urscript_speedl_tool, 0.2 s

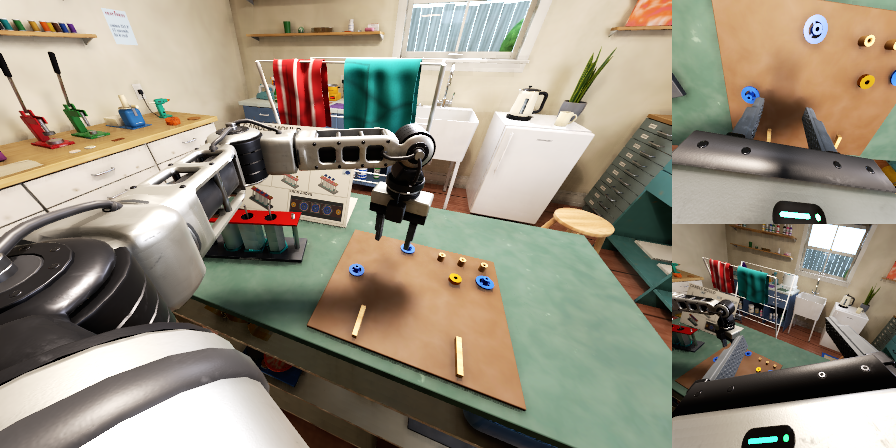R 354 3 74, -1 7 100, 91 -40 4, 110. L 128 339 386, -1 100 0, 88 1 -47, 55. Base. Head 41 38. Camera 460, 0 61 79, 100 0 0

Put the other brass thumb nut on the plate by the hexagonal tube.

speedl(in_tool([0.000, 0.000, 0.000, 0.00, 0.00, 0.00]), a=5) # right
rq_move(0) # right
speedl(in_tool([0.066, 0.217, 0.070, -0.02, 0.00, -0.05]), a=5) # left
rq_move(128) # left
set_base([0.000, 0.000, 0.00])
set_head([0.00, 0.00])
